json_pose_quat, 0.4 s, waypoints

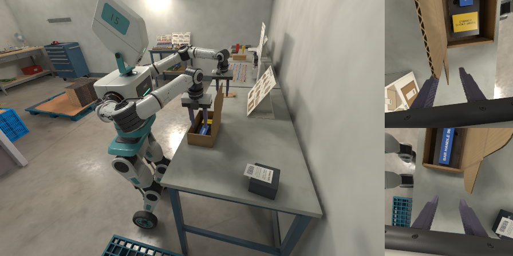R 469 -173 222, 4 13 -99, 99 -12 2, 50. L 575 241 202, 2 14 -99, -99 12 -1, 50. Base. Camera 575 -887 699, -16 81 -57, 99 15 -6
{"right": {"position": [0.469, -0.173, 0.222], "rotation": [0.035, -0.747, -0.661, -0.055], "gripper": 0.050}, "left": {"position": [0.575, 0.241, 0.202], "rotation": [0.053, -0.662, 0.746, 0.044], "gripper": 0.050}, "base": [0.000, 0.000, 0.000]}

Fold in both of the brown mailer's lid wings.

{"right": {"position": [0.519, -0.164, 0.215], "rotation": [0.027, -0.748, -0.663, -0.031]}, "left": {"rotation": [0.052, -0.662, 0.747, 0.046]}}
